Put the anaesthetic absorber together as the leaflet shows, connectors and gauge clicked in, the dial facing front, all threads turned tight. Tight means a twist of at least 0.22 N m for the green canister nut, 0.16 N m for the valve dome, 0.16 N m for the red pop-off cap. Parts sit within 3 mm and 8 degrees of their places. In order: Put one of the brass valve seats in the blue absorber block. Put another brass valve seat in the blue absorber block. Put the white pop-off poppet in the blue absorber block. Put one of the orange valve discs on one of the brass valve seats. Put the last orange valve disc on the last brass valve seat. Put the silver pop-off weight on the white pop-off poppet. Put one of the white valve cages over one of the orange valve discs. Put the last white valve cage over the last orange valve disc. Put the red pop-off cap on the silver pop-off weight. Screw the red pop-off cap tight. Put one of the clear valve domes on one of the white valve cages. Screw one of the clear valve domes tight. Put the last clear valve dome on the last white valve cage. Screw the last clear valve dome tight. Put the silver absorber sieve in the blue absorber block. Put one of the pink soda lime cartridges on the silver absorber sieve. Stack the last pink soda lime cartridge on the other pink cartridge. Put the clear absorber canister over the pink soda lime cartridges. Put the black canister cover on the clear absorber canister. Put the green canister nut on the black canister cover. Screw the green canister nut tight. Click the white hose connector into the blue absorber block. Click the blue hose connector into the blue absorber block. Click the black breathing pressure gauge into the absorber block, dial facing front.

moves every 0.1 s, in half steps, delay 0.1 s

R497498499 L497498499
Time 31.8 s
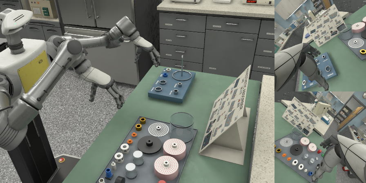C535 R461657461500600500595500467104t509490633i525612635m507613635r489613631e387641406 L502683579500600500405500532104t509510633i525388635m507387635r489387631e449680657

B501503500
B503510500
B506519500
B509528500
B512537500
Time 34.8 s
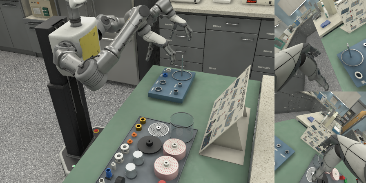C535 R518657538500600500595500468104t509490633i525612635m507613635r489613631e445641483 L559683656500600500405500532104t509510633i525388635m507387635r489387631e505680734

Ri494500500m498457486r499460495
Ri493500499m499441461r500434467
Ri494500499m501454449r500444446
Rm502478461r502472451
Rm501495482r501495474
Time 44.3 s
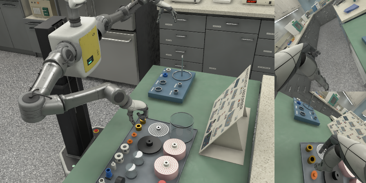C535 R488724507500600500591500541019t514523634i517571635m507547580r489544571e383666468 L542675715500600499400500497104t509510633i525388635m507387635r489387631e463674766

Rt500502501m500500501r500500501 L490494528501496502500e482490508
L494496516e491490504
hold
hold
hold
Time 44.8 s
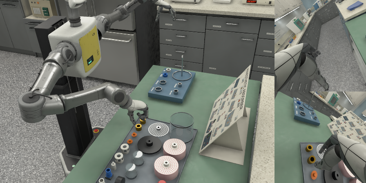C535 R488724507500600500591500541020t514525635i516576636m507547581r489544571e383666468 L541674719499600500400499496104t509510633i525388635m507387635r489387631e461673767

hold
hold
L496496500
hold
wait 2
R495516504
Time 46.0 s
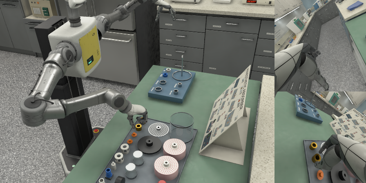C535 R487734509500600500591500541020t514525635i516576636m507547581r489544571e382672469 L541674719499600500400499496104t509510633i525388635m507387635r489387631e461673767

hold
R498502501
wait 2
Rt501504500i500497500
Rt501507500i500494500
hold
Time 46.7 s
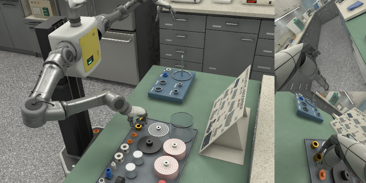C535 R487735509500600500591500541017t515527635i517574636m507547581r489544571e382673469 L541674719499600500400499496104t509510633i525388635m507387635r489387631e461673767

Rt500501500i500494500
Rt500505498i500495498m500500499r500500499
Rt501510497i501490497m500500497r500500497
R498494501t502516496i502487496m500500496
R500468504t501515496r500500497
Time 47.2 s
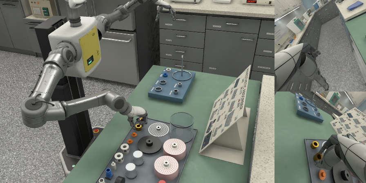C535 R487735509500600500591500541014t515529634i516571635m507547578r489544569e382673469 L541674719499600500400499496104t509510633i525388635m507387635r489387631e461673767

R503440512t501514497m500500497r500500497
R513426536t501514496m500500497r500500497
R524426561t501514496m500500497r500500497
R532444580t501514496m500500497r500501497
R537464593t501513497m500500497r500501497
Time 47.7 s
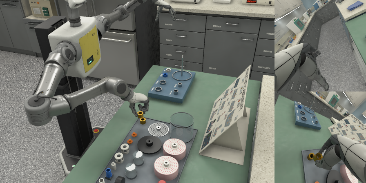C535 R492718521500600500591500541013t515530634i517571635m507547573r489544565e392672468 L541674719500600500400500496104t509510633i525388635m507387635r489387631e461673767

R540476598502500499500t501513497m500500497r500501497 L498498501
R538484599t501513497m500500497r500501497
R539492601t501513496m500500497
R539496601t501513496m500501497r500501499
R541498600t501513496r500501499
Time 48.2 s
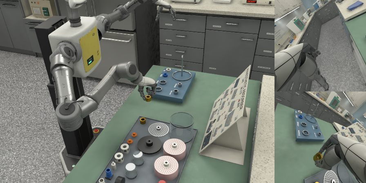C535 R504715549500600500591500541013t515530634i517571635m507548569r489546561e422687476 L541674719499600500400499496104t509510633i525388635m507387635r489387631e461673767

R540498598t501513497m500501499
R538498599t501513497
R538498599t501513497
R538498599t501513497
R537500597t501513497
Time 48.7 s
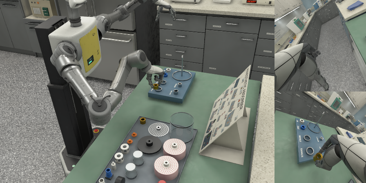C535 R516715576500600500591500541014t515530634i517571635m507548568r489546560e450694493 L541674719499600500400499496104t509510633i525388635m507387635r489387631e460673767

R537504591t501513497
R534506584t501513497
R528510571t501513497
R522514556t501513497
R513520536502500499500t501513497
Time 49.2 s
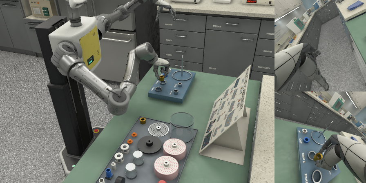C535 R525718598500600500591500541014t515530634i517571635m507548568r489546560e466697512 L541674719499600500400499496104t509510633i525388635m507387635r489387631e461673767

R505524517t501513497
R500516504t501513496
Rt501513496
Rt501513496
Rt500513497
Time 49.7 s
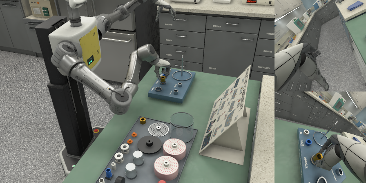C535 R526721601500600500591500541014t515530634i517571635m507548568r489546560e466699514 L541674719499600500400499496104t509510633i525388635m507387635r489387631e461673767

Rt500513497i502487496
R497498499t500513497
R497498497t500513497
Rt500514497
Rt500514497
Rt500514497i501488497
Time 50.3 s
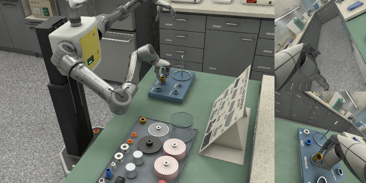C535 R526722601500600500591500541014t515530634i517571635m507548568r489546560e466699513 L541674719499600500400499496104t509510633i525388635m507387635r489387631e461673767

Rt500514497
Rt500514497
R497500499t500513496
R498504496t500513496i502487496
R498506496t500513496
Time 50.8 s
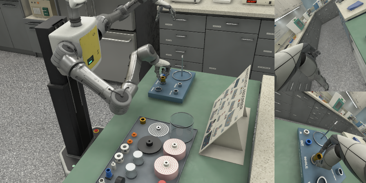C535 R526722601500600500591500541014t515530634i516571635m507548568r489546560e466700513 L541674719499600500400499496104t509510633i525388635m507387635r489387631e461673767

R497506497t500513497
R497508499t500514497
R497508499t500514497
R497508499t500514497
R497508499t500514496
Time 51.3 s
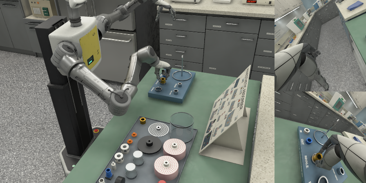C535 R526724600500600500591500541014t515530634i516571635m507548568r489546560e465701513 L541674719499600500400499496104t509510633i525388635m507387635r489387631e461673767

R496506500t500514496
Rt500514496
Rt500514497
R499498498t500514497i502487497
Rt500514497
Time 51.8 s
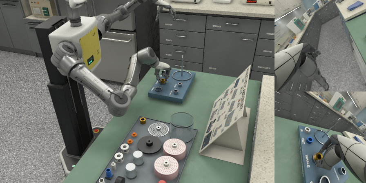C535 R526726600500600500591500541014t515530634i516571635m507548568r489546560e465702513 L541674719499600500400499496104t509510633i525388635m507387635r489387631e461673767

R497498499t500507498i501494498
Rt500499500i500499500
Ri500500499
Rt500499500i500501500
hold
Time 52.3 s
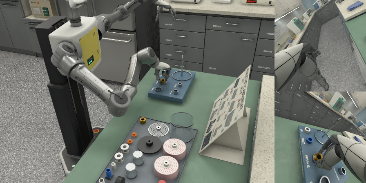C535 R526726600500600500591500541017t515528635i516572635m507548568r489546560e465702513 L541674719499600500400499496104t509510633i525388635m507387635r489387631e461673767

Rt500499499i500501500
Rt500497499i500503500
hold
Ri500502500m500499503r500499502
Rm500499506r500499506
Rm500500506r500499506
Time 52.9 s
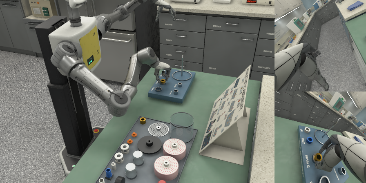C535 R526726600500600500591500541021t514525634i516576635m507548569r489546561e465702513 L541674719499600500400499496104t509510633i525388635m507387635r489387631e461673767

R497498499500498500500m500500507r500499506
Rm500500506r500499505
R497498499500500500500m500499504r500498505
R497488497500502500500m500500502r500499503
R496470495m500500502
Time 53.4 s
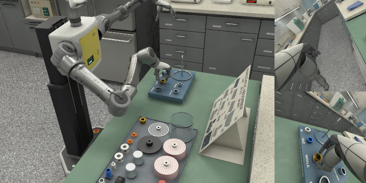C535 R526726600500600500591500542021t514525634i516576635m507547578r489543570e465701513 L541674719499600500400499496104t509510633i525388635m507387635r489387631e461673767

R490456481497496499500e504466479
R478450453497490497500
R469458426497486497500
R460476406497486499500
R457490399496486500500
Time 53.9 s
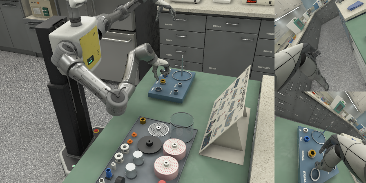C535 R521715588502600498588499548021t514525634i517576635m507547580r489543571e457693499 L541674719499600499400499496104t509510633i525388635m507387635r489387631e460673767

R456496397495484498500
R456498397495484498500
R456500397495484498500
R456500397497484499500
R456500397497486499500
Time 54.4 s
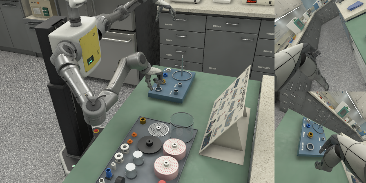C535 R510715560505600494580500561021t514525634i517576635m507547580r489543571e431685479 L541674719499600499400499496104t509510633i525388635m507387635r489387631e460673767

R454500398495486498500
R456500397495484498500
R458504401497486497500
R460508406497488497500
R466518421497488499500
